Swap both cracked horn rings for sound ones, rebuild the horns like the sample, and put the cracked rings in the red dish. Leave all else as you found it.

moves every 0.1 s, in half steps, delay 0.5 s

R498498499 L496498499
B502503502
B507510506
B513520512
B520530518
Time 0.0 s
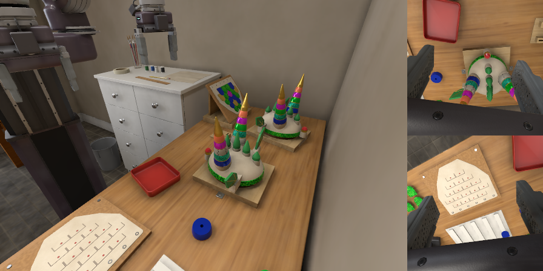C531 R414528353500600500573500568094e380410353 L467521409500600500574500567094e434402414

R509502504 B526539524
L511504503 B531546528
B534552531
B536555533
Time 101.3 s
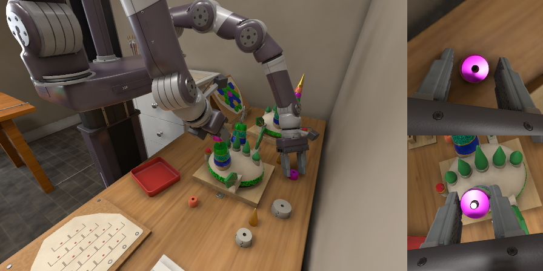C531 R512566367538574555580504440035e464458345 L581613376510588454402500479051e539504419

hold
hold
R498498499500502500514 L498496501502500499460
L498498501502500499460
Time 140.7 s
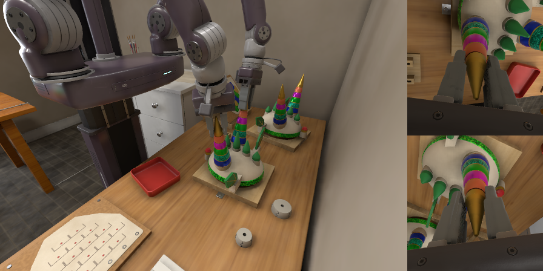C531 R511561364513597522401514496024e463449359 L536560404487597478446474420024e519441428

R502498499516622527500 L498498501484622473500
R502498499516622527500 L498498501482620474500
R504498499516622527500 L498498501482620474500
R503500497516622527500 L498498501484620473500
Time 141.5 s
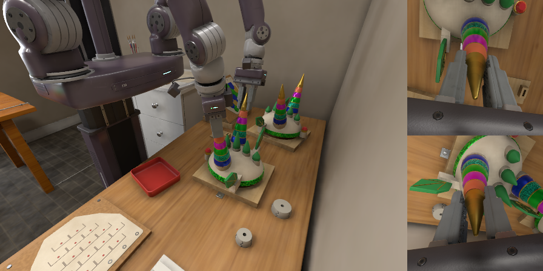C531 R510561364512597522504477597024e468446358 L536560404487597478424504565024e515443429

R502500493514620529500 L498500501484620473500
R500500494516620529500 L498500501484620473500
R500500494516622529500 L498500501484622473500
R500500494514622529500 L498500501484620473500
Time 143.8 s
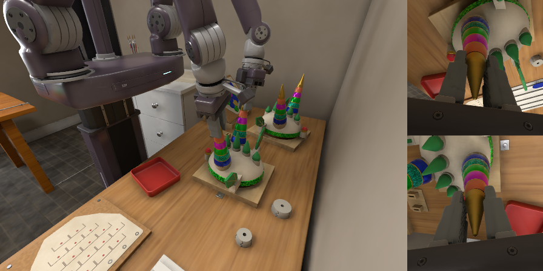C531 R511561364513597522454525415024e475442356 L536560404486597478541485410024e506449433

R496500499498492499512 L498498501502492501513
R496500499493452489500 L498498501509450510500
R496500499486408479500 L498500501514406519500
R498498501484384473500 L498500501517384524500
R498498501484380471500 L498498501516380527500
R498498501484380471500 L498498501516380529500
R498498499482380472500 L498498501516380529500
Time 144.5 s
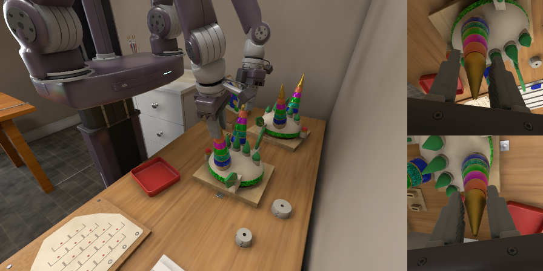C531 R511561364513597521458525413036e475441356 L536560404486597478546487412037e506449433

R498498501482380472500 L498498499518380526500
R496498501482380474500 L498498499518380526500
R496500501484380473500 L498498501518380526500
R498500499484380473500 L498498501516380527500
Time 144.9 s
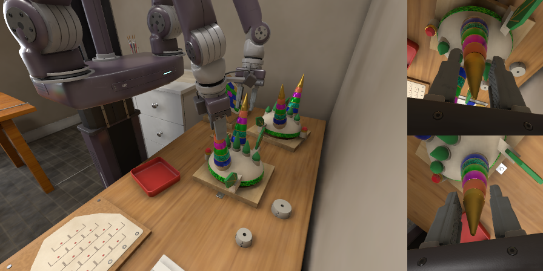C531 R511562364513597522540515409036e474442357 L537560404487597478596507474037e508448432

R498498499484380471500 L496500501516380527500
R496498501484380471500 L496500501516380527500
R496498501482380472500 L498498499516378529500
R496498501482380474500 L498498499518378528500
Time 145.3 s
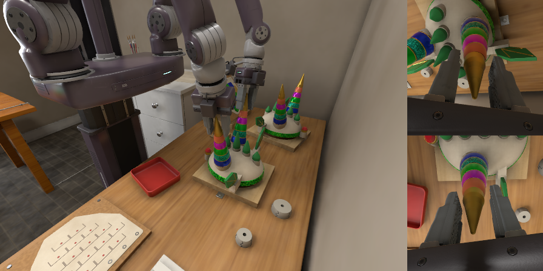C531 R511561364513597521596493472036e473443357 L537560404487597478579523557037e510446431

R498498499482380474500 L498498501518380526500
R498500499484378473500 L498498501518380526500
R498498501484380471500 L498498501516380527500
R498498501484380471500 L498498501516380527500
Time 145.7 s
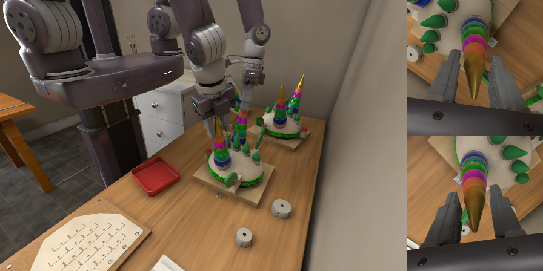C531 R511562364513597522580477556036e470444357 L536561404487597478502522597037e513444430

R496498501482380472500 L498498501518380526500
R496500499482380474500 L498498499518380526500
R498498499484380473500 L498498499518380526500
R498498501484380473500 L498498501516380527500
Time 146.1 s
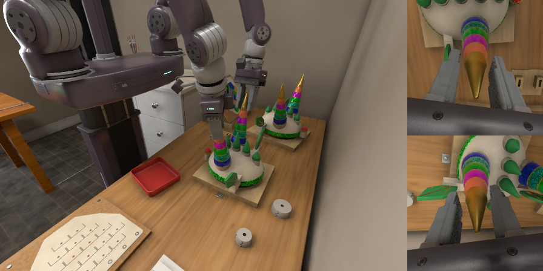C531 R511562364513597522503478597036e468446358 L536560404486597479424503564037e515443429

R498498501484380471500 L498498501516380527500
R498498501485396475464 L498500501515396523464
R496498501496478495500 L496500501505476505500
R496500501508564514500 L498498501491564484500
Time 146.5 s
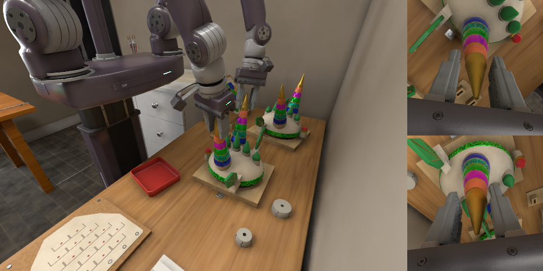C531 R511562364513597521425495566036e465448359 L536560404486597479403483483037e517442428

R498500501515612525500 L498500501484612473500
R500500500516622527500 L498500501484622471500
R500500500516622527500 L498500501484622473500
R500500500516620527500 L498500501484620473500
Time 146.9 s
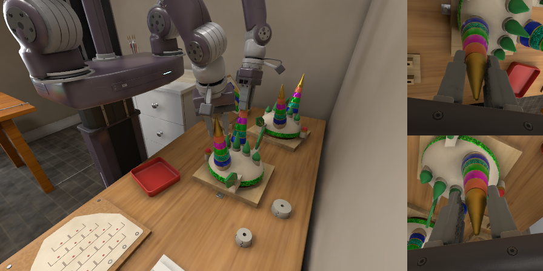C531 R511561364513597522401514496024e462450359 L536560404486597478446474420024e519441427

R502500499516620527500 L498500501484620473500
R502500499516620527500 L498500501482620474500
R501500498516622527500 L499500502482620474500
R501500498516620527500 L499500502484620473500
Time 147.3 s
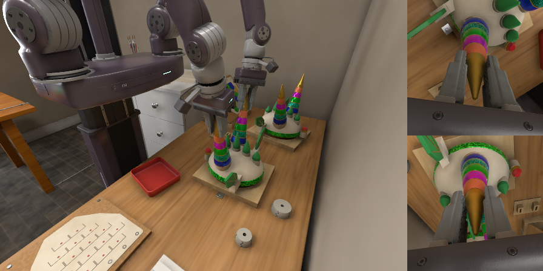C531 R510561364513597522425495566024e464448359 L536560404487597478403483484024e518442428

R501500498516620527500 L498500501484620473500
R503500495516620527500 L500500500484620473500
R503500495516622529500 L500500500484622471500
R501500496516620529500 L500500500484620471500
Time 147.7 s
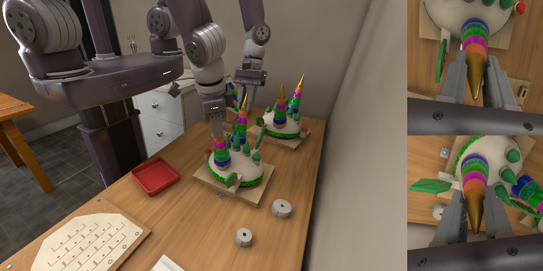C531 R510561364513597522504477597024e467447358 L536560404487597478424504565024e516443428

R501502496514620527500 L500500500484620473500
R501502496514620527500 L500500500484620473500
R500502494516620529500 L500500500484620471500
R498502494516622529500 L500500500484620471500
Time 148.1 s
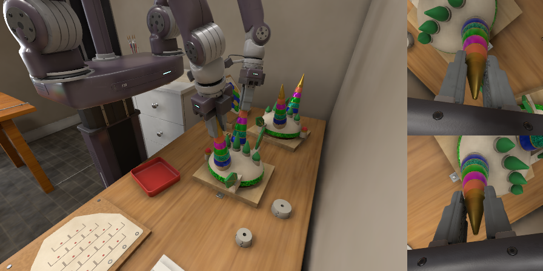C531 R510561364513597522580476555024e469445358 L536561404487597478502523597024e514444429

R498502494516620529500 L500500500484620471500
R498500499496470493500 L499498498504472505500
hold
hold
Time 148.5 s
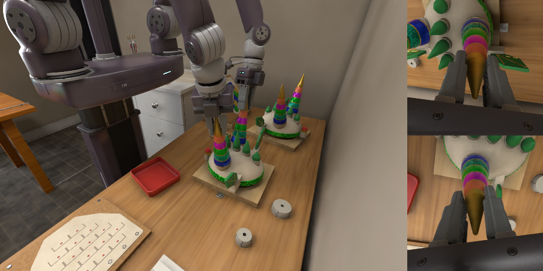C531 R511561364513597522596493472024e472443357 L536561404486597478579524557024e511446430

hold
hold
R499500498504530507500
R499500498508560514500
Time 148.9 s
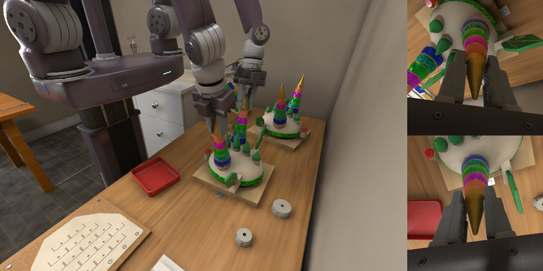C531 R511561364513597522587500450024e473443357 L536561404487597478591521537024e510446431

R499500498511574518500
R498500499511574518500
R498500499511574518500
R498500499511574518500
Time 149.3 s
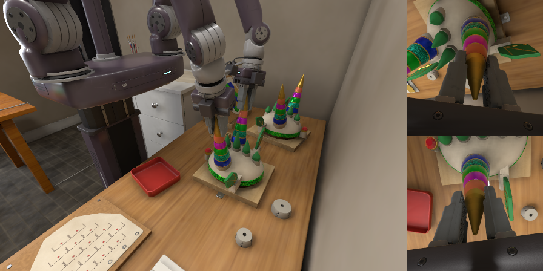C531 R511561364513597522588499452024e472443357 L536561404487597478589521540024e510446431

R498500501511574518500
R498500501511572518500
R498498499499486496500 L498498499
R496498499493456489500
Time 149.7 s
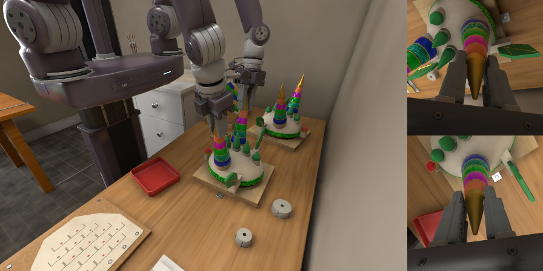C531 R511561364513597522552512415024e474443357 L536561404487597478589521540024e510446431

hold
hold
hold
R496498499499498498522 L498498499500500500523
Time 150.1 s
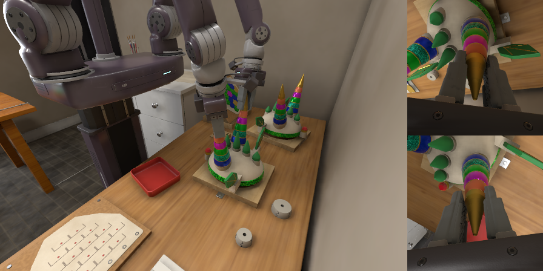C531 R511561364513597522506521403024e475442357 L536561404487597478589521540024e510446431

hold
R498498499
hold
R498496501 L498498501500498500500
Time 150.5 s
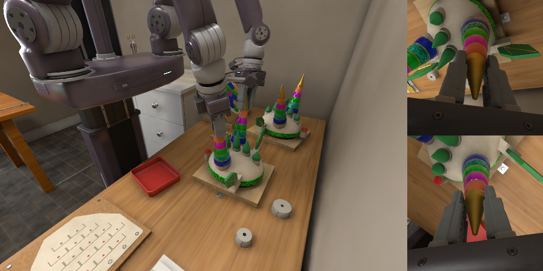C531 R511561364513597522526518405024e474442357 L536561404487597478589521540024e510446431

R495482497 L499492502501490502500
R492462492 L499484504504478505500
R488434485 L500472506506462509500
R492418477 L502462508508448512500
R519436470495494491500 L503456510508438514500
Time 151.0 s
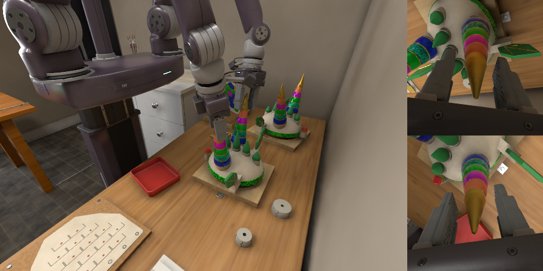C531 R511561364514597522527518405046e474442357 L536561404487597478589521540047e510446431

R551472467493486481524 L503456510508436514500
R578518473493482473500 L505458509510436514500
R587550478497480472500 L507456511511436516500
R590566480497480472500 L508448512508440514500
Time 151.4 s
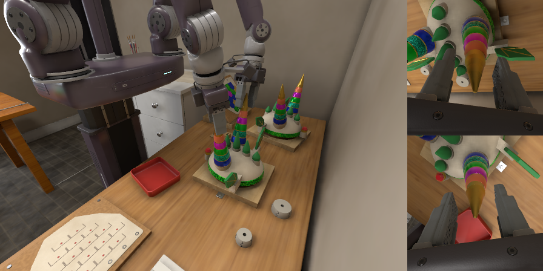C531 R510554362514596522527518405046e469436356 L537558405487597478581523554047e509444432

R588568480497480474500 L504442514505454511524
R580572482499482475500 L501444512501494502500
R572576482501486481500 L501452510496534493500
R563586479501492487500 L502464508492556488500
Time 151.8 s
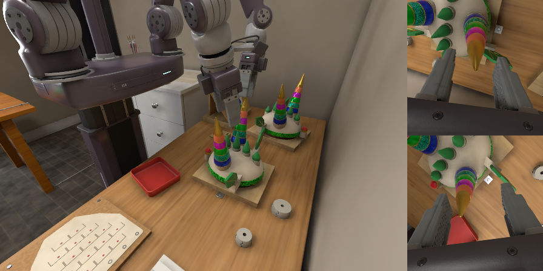C531 R519547357524595520536511407070e467435355 L538549407487597478546526585047e507437434

R554594479500496494500 L502476506492564486500
R548598479499498496500 L503480503492566486500
R546598479 L501480504492566486500
R542594480 L499480504492562486500
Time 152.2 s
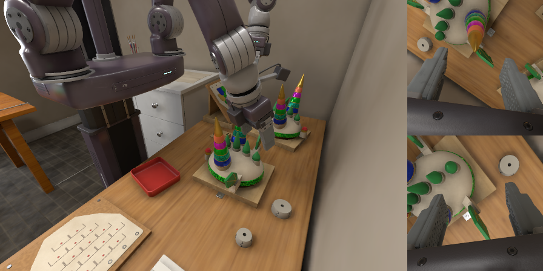C531 R537562353536590523550503414070e479452350 L539538409487597478519525595071e502431437

R538588481 L499482504492556488500
R529568486 L499486502495544491500
R518544491 L498492501496528495500
R507520496e502528499 L496494501497514497500e506494498
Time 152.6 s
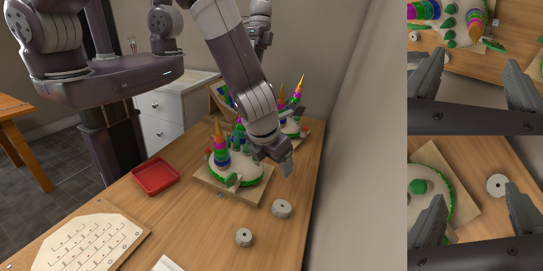C531 R549582348538589526555501416070e488473345 L540532411487597478559526576071e499429439

Re500512500 Le506496498
hold
R498498501
R498500501 Le494512502
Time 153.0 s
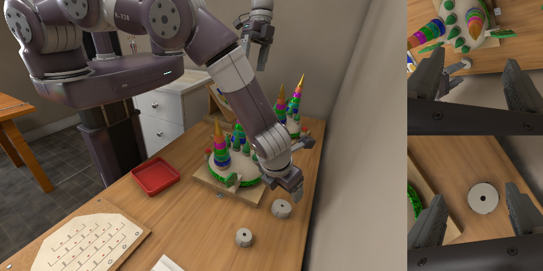C531 R557599345539589526555500416070e492495343 L541528411487597478586522546071e497428439

R498510501
R498524499
R499538498
R496554499
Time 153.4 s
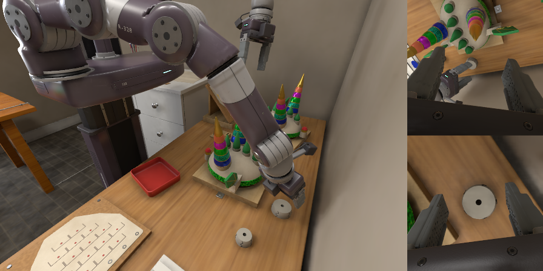C531 R558602344540588525554500416070e492498343 L541528412487597478589522540071e498428439

R496546499
R498532499
R498520499
R498512501
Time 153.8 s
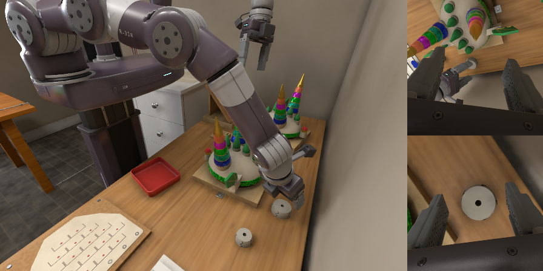C531 R559604344540588525554499416070e491501343 L541528411487597478589521540071e496429440

R498504501
hold
hold
R498498501500502500460
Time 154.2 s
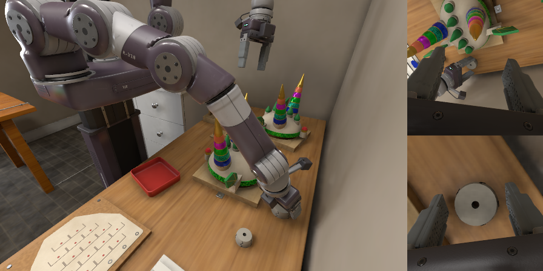C531 R558614344539588525555500416070e490511344 L541528411487597478589522540071e496429440

R498498501500500500460
R498498501500500500460
R498496499500500500490
R496496499500500500490
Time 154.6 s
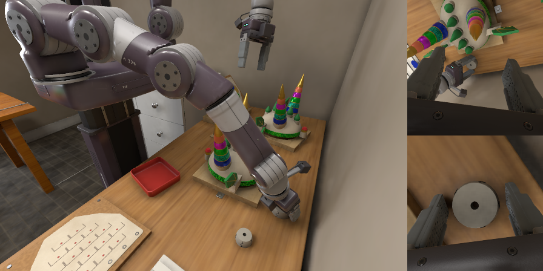C531 R558616344540588525554500416070e490514344 L541528411487597478589522540071e496429440

R496498501500500500490
hold
R498498501
hold
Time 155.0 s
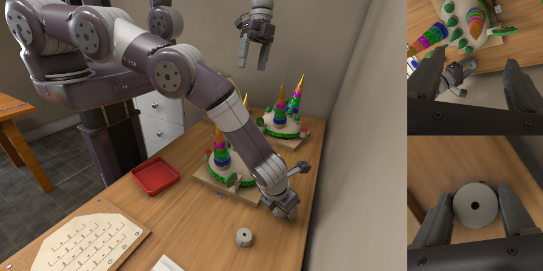C531 R558616344540588525554500416054e490514344 L541528411487597478589522540071e496429440

hold
hold
R498480501
R498460501
